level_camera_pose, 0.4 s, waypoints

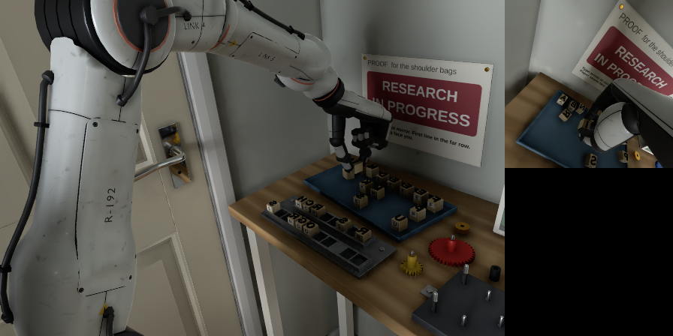R 175 420 798, 0 100 -1, 88 1 47, 6, tips 21 46 176, 23 86 178, 10 62 94, -14 58 83, -30 58 75. Camera 494, -7 45 89, 99 15 0
R544605449500600499588501547006t500500500i500500500m500500500r500500500l500500500

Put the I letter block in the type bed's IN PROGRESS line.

R539604425499600499588501547000t502513496i502488496m500501496r500502497l500501498
